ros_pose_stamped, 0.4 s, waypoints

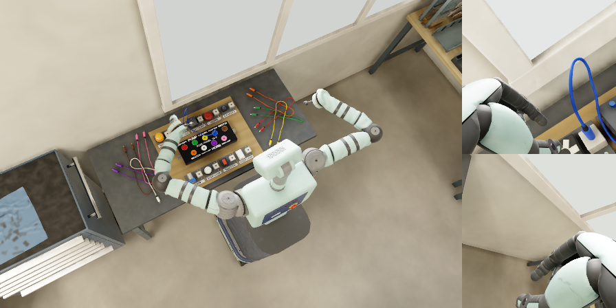R 358 -500 1061, -17 -19 -97, 77 -64 0, 11, tips 13 23 104, 13 56 105, 5 37 63. L 618 225 957, 1 -22 -98, -100 -8 1, 10, tips 13 -23 105, 13 -56 106, 5 -36 61. Base. Camera -148 458 2694, 26 -22 -94, -47 -88 7
right_pose: {position: {x: 0.3583, y: -0.5002, z: 1.0613}, orientation: {x: 0.899, y: 0.419, z: -0.118, w: 0.053}}
right_gripper: {position: 0.0107}
right_thumb: {thumb_x: 0.0128, thumb_y: 0.0229, thumb_z: 0.1042}
right_index: {index_x: 0.0126, index_y: 0.0555, index_z: 0.1054}
right_middle: {middle_x: 0.0052, middle_y: 0.0367, middle_z: 0.0628}
left_pose: {position: {x: 0.6179, y: 0.2250, z: 0.9566}, orientation: {x: 0.732, y: -0.673, z: 0.080, w: 0.077}}
left_gripper: {position: 0.0103}
left_thumb: {thumb_x: 0.0128, thumb_y: -0.0234, thumb_z: 0.1046}
left_index: {index_x: 0.0131, index_y: -0.0562, index_z: 0.1055}
left_middle: {middle_x: 0.0052, middle_y: -0.0365, middle_z: 0.0608}
base: {forward: 0.0000, left: 0.0000, turn_left: 0.000}

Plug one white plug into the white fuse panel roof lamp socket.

right_pose: {position: {x: 0.3578, y: -0.5002, z: 1.0613}, orientation: {x: 0.899, y: 0.419, z: -0.118, w: 0.052}}
right_gripper: {position: 0.0105}
right_thumb: {thumb_x: 0.0127, thumb_y: 0.0225, thumb_z: 0.1042}
right_index: {index_x: 0.0129, index_y: 0.0558, index_z: 0.1058}
right_middle: {middle_x: 0.0051, middle_y: 0.0367, middle_z: 0.0631}
left_pose: {position: {x: 0.5221, y: 0.2994, z: 0.9757}, orientation: {x: 0.849, y: -0.526, z: -0.043, w: -0.023}}
left_gripper: {position: 0.0097}
left_thumb: {thumb_x: 0.0126, thumb_y: -0.0239, thumb_z: 0.1038}
left_index: {index_x: 0.0130, index_y: -0.0559, index_z: 0.1055}
left_middle: {middle_x: 0.0052, middle_y: -0.0361, middle_z: 0.0621}
base: {forward: 0.0002, left: -0.0001, turn_left: 0.000}
